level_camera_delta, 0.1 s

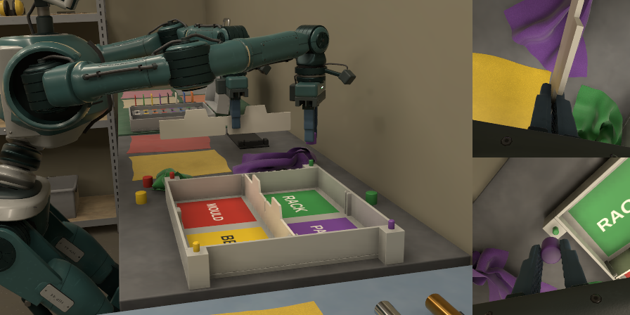R 157 276 1235, 0 100 1, -32 1 -95, 23. L -12 275 1396, -1 100 1, 19 1 -98, 3. Base. Camera 401, -1 25 97, 100 4 0

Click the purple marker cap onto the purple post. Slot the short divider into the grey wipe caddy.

R500500500500500500477 L500500500500500500497 B499477500
